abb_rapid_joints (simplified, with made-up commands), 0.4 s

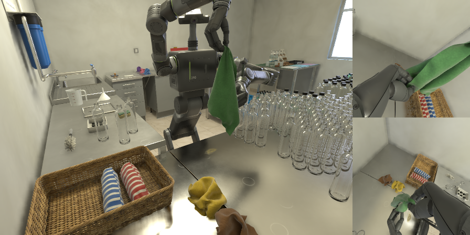R joints 138 19 -113 65 113 -106 130, 512 -153 572, 20 37 -91, 6 -93 -37, 0, tips 14 47 122, 17 57 126, 4 53 124, -13 50 122, -27 52 109. L joints 73 25 -76 103 41 -38 130, 502 -127 361, -3 -96 -27, -97 -4 24, 0, tips 15 -46 122, 22 -55 125, 3 -53 124, -13 -50 122, -28 -52 110. Torso joints 363. Base. Camera 1114 -633 604, -85 37 -38, 42 91 -4
T_ROB_R: MoveAbsJ [138.4,19.0,-113.0,65.3,112.9,-106.3,130.1], v10, fine, tool0;
T_ROB_R: g_MoveTo 0.0;
T_ROB_R: Set_thumb [14.4,47.4,121.6];
T_ROB_R: Set_index [17.4,57.5,125.7];
T_ROB_R: Set_middle [3.6,52.8,124.2];
T_ROB_R: Set_ring [-12.6,50.1,121.9];
T_ROB_R: Set_little [-27.1,51.8,109.5];
T_ROB_L: MoveAbsJ [73.5,25.1,-76.3,103.3,40.8,-37.8,129.6], v10, fine, tool0;
T_ROB_L: g_MoveTo 0.0;
T_ROB_L: Set_thumb [15.3,-46.1,121.7];
T_ROB_L: Set_index [22.0,-55.3,125.1];
T_ROB_L: Set_middle [3.4,-53.2,124.3];
T_ROB_L: Set_ring [-12.5,-49.7,121.8];
T_ROB_L: Set_little [-27.7,-51.7,109.5];
Set_torso [362.8];
Set_base [0.0,0.0,0.0];

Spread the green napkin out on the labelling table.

T_ROB_R: MoveAbsJ [138.5,19.2,-113.0,65.8,112.6,-106.0,129.8], v10, fine, tool0;
T_ROB_R: Set_thumb [18.8,68.0,110.4];
T_ROB_R: Set_index [19.4,38.2,117.7];
T_ROB_R: Set_middle [4.7,47.8,121.3];
T_ROB_R: Set_ring [-12.6,50.9,121.9];
T_ROB_R: Set_little [-27.2,51.7,109.5];
T_ROB_L: MoveAbsJ [74.0,25.6,-76.8,103.1,42.1,-36.3,128.0], v10, fine, tool0;
T_ROB_L: Set_thumb [18.2,-67.6,110.6];
T_ROB_L: Set_index [20.0,-39.3,118.1];
T_ROB_L: Set_middle [4.6,-47.1,121.2];
T_ROB_L: Set_ring [-12.6,-49.6,121.8];
T_ROB_L: Set_little [-27.6,-52.5,109.5];
Set_base [0.3,0.0,0.0];
